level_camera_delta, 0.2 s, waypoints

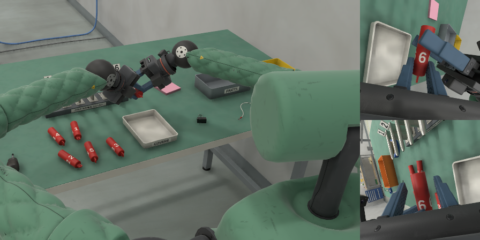R -96 759 1343, -79 60 -6, 56 76 33, 49. L -75 754 1306, 46 60 65, 56 -77 31, 23. Camera 911, 5 54 84, 100 -8 0

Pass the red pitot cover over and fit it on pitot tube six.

R499502500500500500500 L500499499500500500477
